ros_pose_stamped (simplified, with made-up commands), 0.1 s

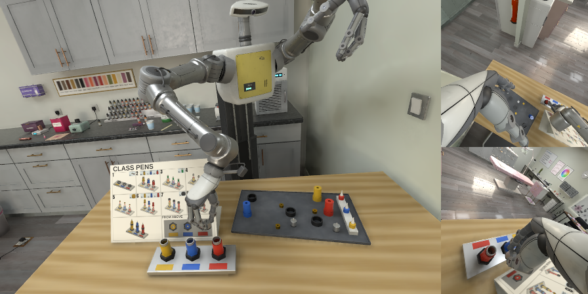R 598 -553 120, 0 0 -100, 14 -99 0, 12, tips 16 34 134, 26 62 135, 7 63 135, -11 47 60. L 693 -203 585, -42 -54 -73, -79 -17 59, 104, tips 9 10 133, 25 -112 135, 6 -113 135, -11 -113 131. Base. Camera 1109 -708 593, -83 38 -40, 46 88 -12
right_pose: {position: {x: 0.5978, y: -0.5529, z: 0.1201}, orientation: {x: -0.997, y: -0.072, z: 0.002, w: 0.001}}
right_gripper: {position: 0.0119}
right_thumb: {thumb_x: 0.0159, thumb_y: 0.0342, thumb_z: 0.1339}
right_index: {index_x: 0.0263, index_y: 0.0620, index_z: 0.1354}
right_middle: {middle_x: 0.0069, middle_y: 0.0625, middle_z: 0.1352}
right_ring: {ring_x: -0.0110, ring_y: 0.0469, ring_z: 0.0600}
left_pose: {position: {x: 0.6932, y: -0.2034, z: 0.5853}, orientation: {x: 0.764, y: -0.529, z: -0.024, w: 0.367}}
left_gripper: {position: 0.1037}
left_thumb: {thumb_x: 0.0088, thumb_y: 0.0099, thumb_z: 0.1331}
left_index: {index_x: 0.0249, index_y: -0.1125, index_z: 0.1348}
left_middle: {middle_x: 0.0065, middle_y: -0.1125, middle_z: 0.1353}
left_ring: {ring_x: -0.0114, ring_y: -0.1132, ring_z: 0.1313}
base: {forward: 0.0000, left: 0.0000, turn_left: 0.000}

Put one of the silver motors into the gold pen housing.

right_pose: {position: {x: 0.5809, y: -0.6064, z: 0.1325}, orientation: {x: -0.997, y: -0.072, z: 0.001, w: 0.001}}
right_gripper: {position: 0.0000}
right_thumb: {thumb_x: 0.0159, thumb_y: 0.0502, thumb_z: 0.1289}
right_index: {index_x: 0.0236, index_y: 0.0543, index_z: 0.1325}
right_middle: {middle_x: 0.0064, middle_y: 0.0547, middle_z: 0.1319}
right_ring: {ring_x: -0.0110, ring_y: 0.0470, ring_z: 0.0600}
left_pose: {position: {x: 0.6931, y: -0.2038, z: 0.5852}, orientation: {x: 0.764, y: -0.529, z: -0.024, w: 0.367}}
